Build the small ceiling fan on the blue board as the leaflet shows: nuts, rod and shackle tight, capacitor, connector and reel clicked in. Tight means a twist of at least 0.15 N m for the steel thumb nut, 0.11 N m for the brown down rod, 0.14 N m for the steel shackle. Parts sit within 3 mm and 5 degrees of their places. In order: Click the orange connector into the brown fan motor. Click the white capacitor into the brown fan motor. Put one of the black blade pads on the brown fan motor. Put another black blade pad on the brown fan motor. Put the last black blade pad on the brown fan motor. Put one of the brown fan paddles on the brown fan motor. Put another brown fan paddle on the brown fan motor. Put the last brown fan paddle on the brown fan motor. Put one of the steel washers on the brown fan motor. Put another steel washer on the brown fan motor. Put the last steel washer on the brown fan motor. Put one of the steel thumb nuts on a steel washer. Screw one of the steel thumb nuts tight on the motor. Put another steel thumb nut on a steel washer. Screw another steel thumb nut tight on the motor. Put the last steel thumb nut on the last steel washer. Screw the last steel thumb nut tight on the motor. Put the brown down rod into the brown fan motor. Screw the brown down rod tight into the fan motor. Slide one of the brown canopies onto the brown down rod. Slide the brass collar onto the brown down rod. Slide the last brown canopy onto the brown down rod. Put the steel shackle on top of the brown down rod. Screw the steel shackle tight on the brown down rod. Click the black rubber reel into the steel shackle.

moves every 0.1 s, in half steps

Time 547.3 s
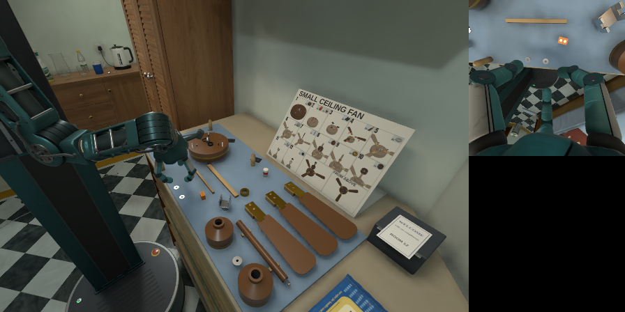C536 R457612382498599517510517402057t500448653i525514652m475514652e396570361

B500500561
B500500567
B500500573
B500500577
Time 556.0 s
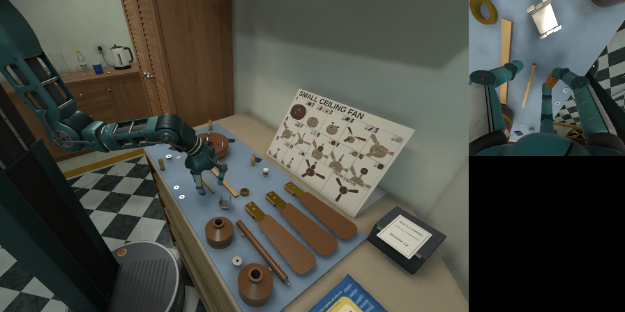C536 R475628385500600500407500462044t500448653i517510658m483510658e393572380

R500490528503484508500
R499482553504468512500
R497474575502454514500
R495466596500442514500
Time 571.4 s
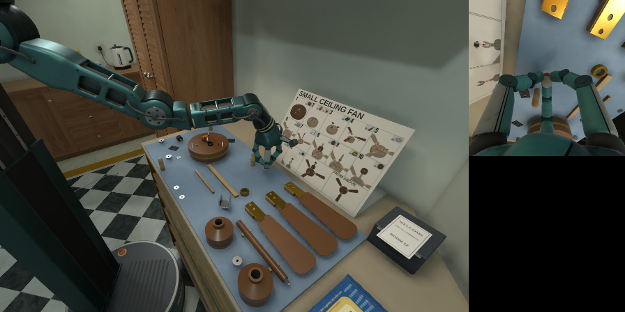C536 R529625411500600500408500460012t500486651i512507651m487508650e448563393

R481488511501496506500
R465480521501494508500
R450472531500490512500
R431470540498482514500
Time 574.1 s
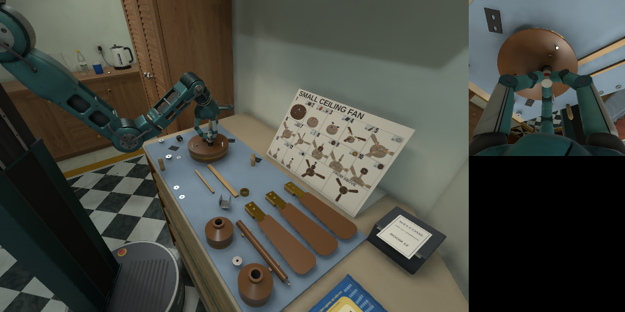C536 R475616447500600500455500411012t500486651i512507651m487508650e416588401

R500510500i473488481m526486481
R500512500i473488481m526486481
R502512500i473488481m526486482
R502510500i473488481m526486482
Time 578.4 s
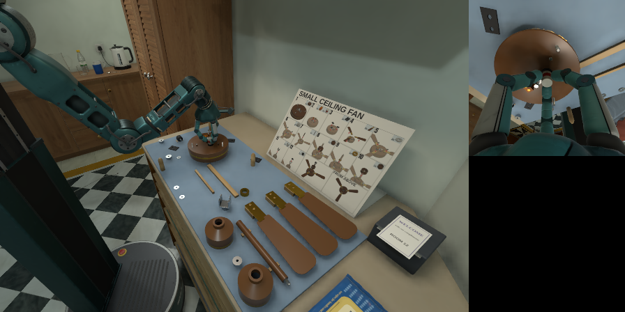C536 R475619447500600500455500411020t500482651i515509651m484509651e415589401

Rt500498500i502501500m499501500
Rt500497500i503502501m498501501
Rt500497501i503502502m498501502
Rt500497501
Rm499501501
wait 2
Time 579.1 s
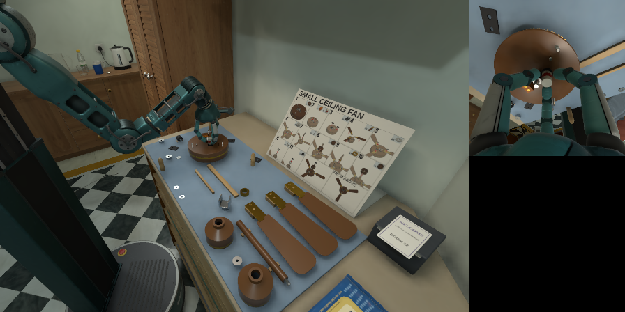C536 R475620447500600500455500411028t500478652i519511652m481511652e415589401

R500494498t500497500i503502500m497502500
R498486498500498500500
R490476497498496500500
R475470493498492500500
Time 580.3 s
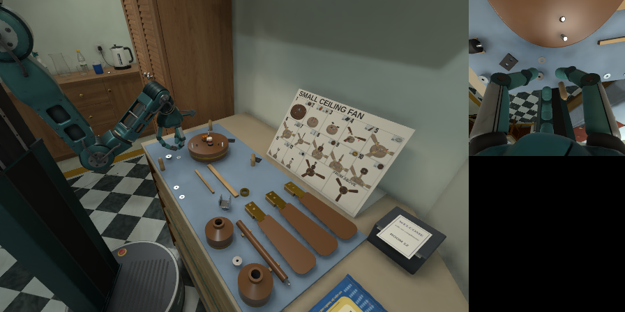C536 R437623440498600498493498400034t500475652i522513652m478513652e391598389

R450542503504476497500
R470526502504484497500
R488512502
hold
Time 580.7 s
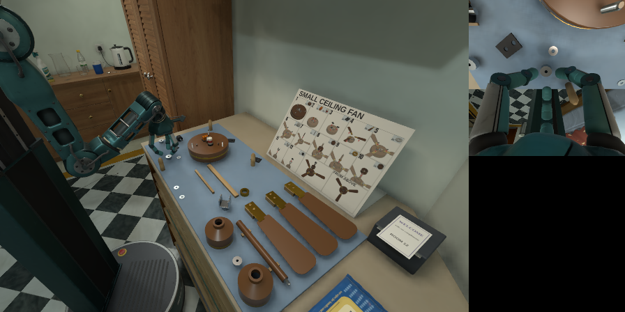C536 R429629440500600500506500400034t500475652i522513652m478513652e384599384

hold
R500500500
hold
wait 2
R500510500
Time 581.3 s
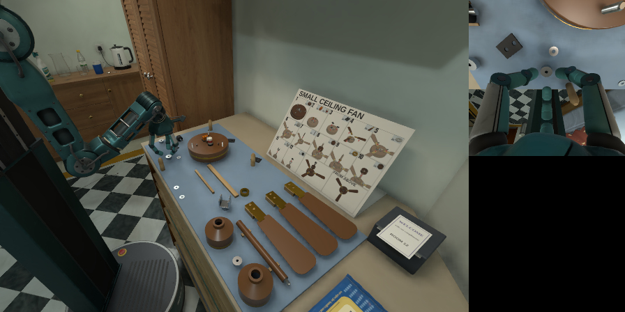C536 R430629441500600500506500400034t500475652i522513652m478513652e385599385

R498522500
R498530500
R500532502
R500524502
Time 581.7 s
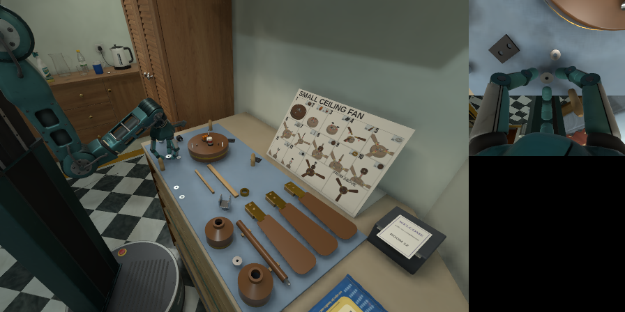C536 R429636441500600500506500400034t500475652i522513652m478513652e383599383

R500514500
hold
hold
hold
Rt500505500i496498500m504498500
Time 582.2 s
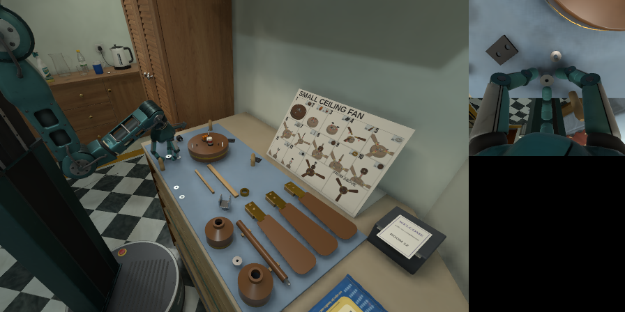C536 R429637441500600500506500400034t500475652i522513652m478513652e382599383

Rt500510500
Rt500504500i496498500m504498500
Rt500505500i496497500m504498500
Ri496497500m504498500
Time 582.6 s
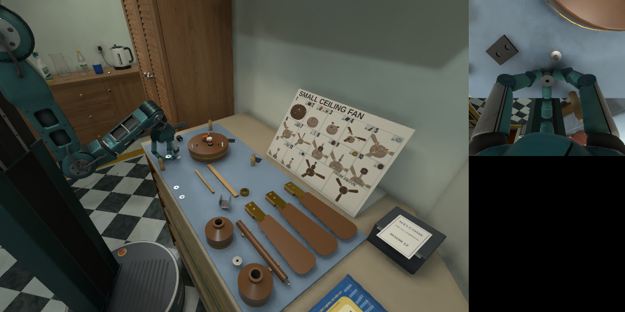C536 R429637441500600500506500400022t500482652i518510653m483510653e382599383

Rt500501500i498499500m502499500
Rt500507497i490494495m509495495
Rt500514493i482489489m518490489
Rt500517491i479488486m521488487
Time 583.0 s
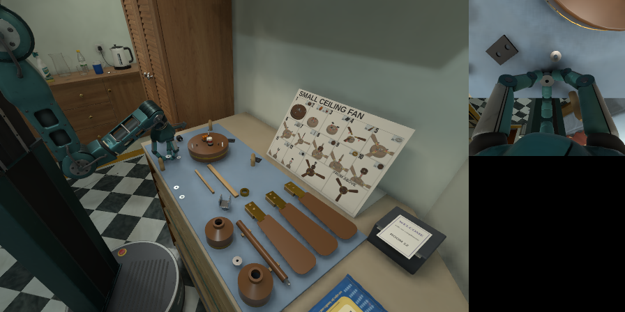C536 R429637441500600500506500400019t500483652i516509652m484509651e382599383

Rt500513493i483490490m516491491
Ri485491491
Rt500513493i484490491m516490491
R500498500t500514493i483490490m517490490
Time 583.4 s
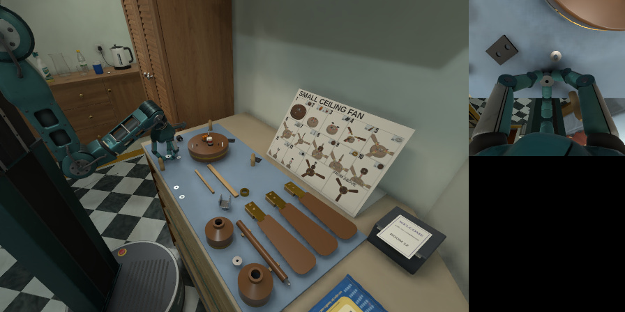C536 R429637441500600500506500400018t500483652i516509652m484509651e382599383

R500494500t500515492i482489489m518489489
R500484500
R500472500
R500468500
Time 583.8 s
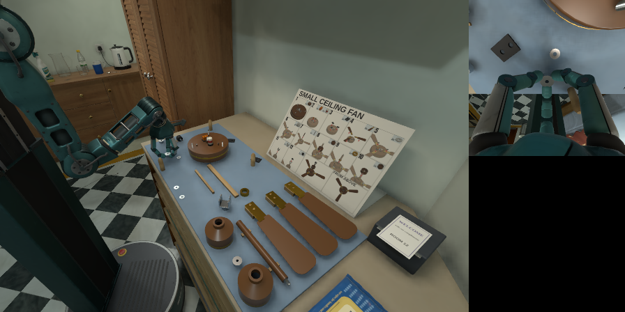C536 R429633441500600500506500400018t500484652i515509652m484509651e383599383

R500472500
R500482500
R500490500
hold
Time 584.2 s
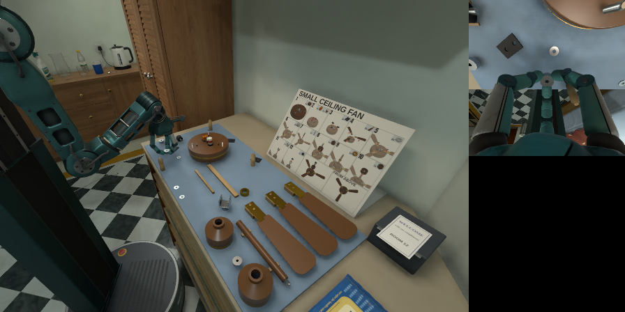C536 R429629441500600500506500400018t500484652i515509652m484509651e384599384

R500500500
hold
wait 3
R489504506500494500500
R477508511500486500500
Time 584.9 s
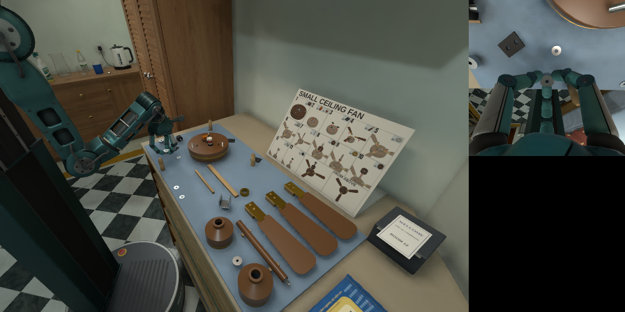C536 R429629441500600500508500400018t500484652i515509652m484509651e384599384

R468518515500482500500
R464524515500480500500
R470528514502484500500
R481526509502488500500
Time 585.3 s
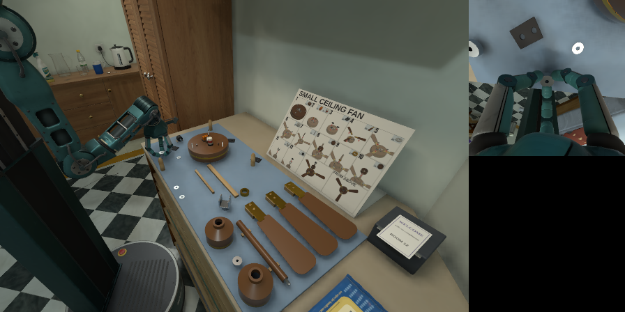C536 R422634444500600500521500402018t500484652i515509652m484509651e382599383

R490518503
R496510503t500515492i482488489m518488489
hold
hold
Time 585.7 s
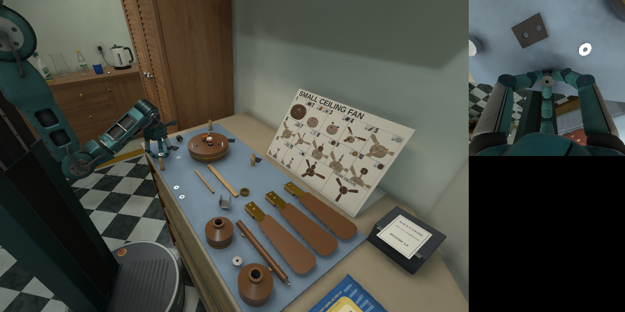C536 R420637445500600500523500403018t500484651i515509652m484509651e381599382

Ri482488489m518488489
Ri482488489m518488489
Rt500512494i486491492m514491492
Rt500504498i495497498m505497498
Rt500499500i501500500m499500500
Rt500499500
Rt500498500i501501500m499501500
Rt500498500i502501500m498501500
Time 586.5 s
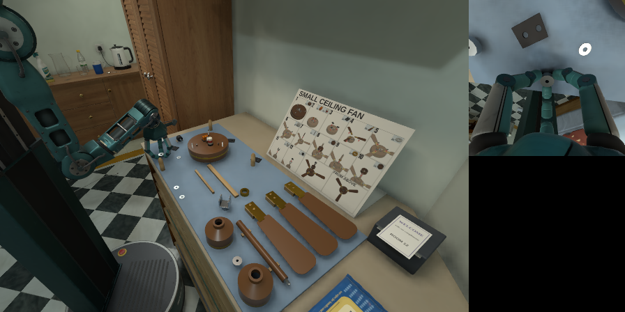C536 R420637445500600500523500403023t500481652i518510652m482510652e381599382

Rt500497500i503502500m497502500
hold
Rt500497500m499501500
hold
Rt500498500m499500500
hold
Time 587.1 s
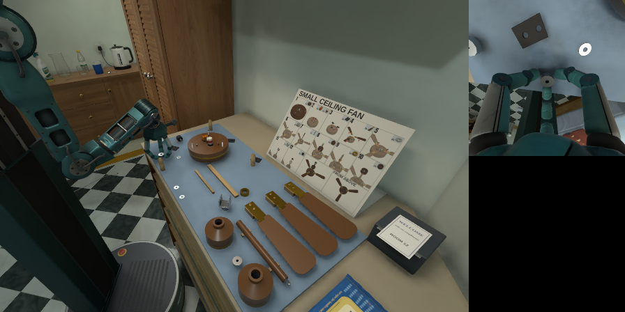C536 R420637445500600500523500403030t500477652i520512652m480512652e381599382

hold
R502494500i501500500
R502486500
R500476500
R500470498
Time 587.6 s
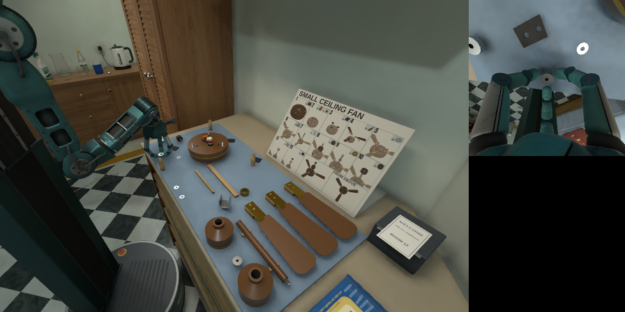C536 R421635445500600500523500403031t500476652i521512652m479512652e382599383

R500470500
R500478500
hold
hold
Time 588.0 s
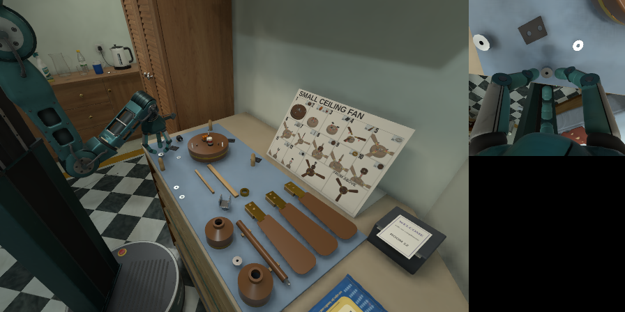C536 R421630445500600500523500403031t500476652i521512652m479512652e383599384

hold
Rt500496502i503502502m497502502
Rt500482505i515509505m485509505
Rt500464506i533519505m466519505
Rt500451500i542524500m456525500
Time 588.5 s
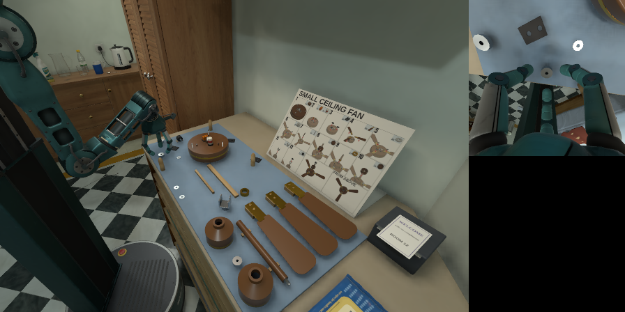C536 R421630445500600500523500403067t500457657i536521657m464521657e383599384

Rt500461496i537521495m463522495
Rt500476494
Rt500488496
hold
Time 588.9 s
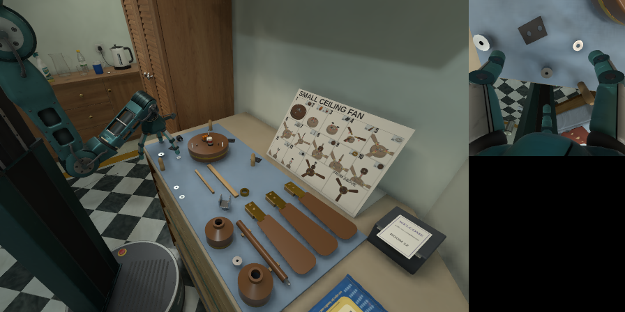C536 R421630445500600500523500403148t500417653i571541653m428541653e383599384

hold
hold
Rt500502501
R500496502500496498500t500511501i495497500m505497500
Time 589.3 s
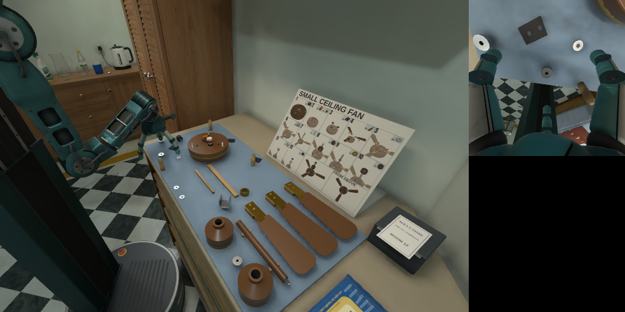C536 R421630445500600500523500403148t500414652i572542653m427542652e383599384

R503492506499488492500t500514500i490494500m510494500
R508484511499474482500t500511500i490494500m510494500
R508476517500458472500t500507500i491495500m510494500
R509468521501446462500t500505500i491495500m510494500
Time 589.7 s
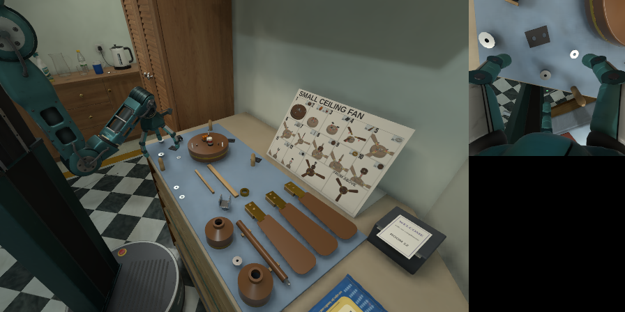C536 R422626447513599501541496409125t500429653i561535653m439535653e384599386

R509460521501438453500t500505500i490494500m510494500
R510454517503432447500t500505500i491495500m510494500
R510454511502432445500t500507500i490494500m510494500
R509454507500434445500t500508500i490494500m510494500
